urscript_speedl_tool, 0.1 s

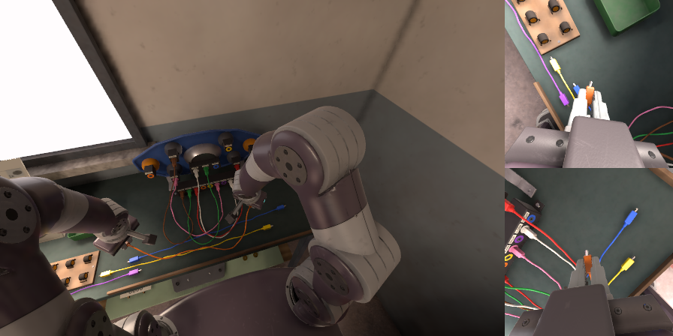R -2 606 373, 6 94 33, 91 9 -41, 12. L -387 595 227, -33 94 11, 35 1 94, 12. Base. Camera 698, 0 75 66, 100 0 0

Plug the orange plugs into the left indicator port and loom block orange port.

speedl(in_tool([0.044, -0.185, 0.028, 0.42, -0.24, -0.92]), a=5) # right
rq_move(255) # right
speedl(in_tool([0.063, 0.148, -0.029, -0.29, 0.00, 0.79]), a=5) # left
rq_move(255) # left
set_base([0.000, 0.000, 0.00])
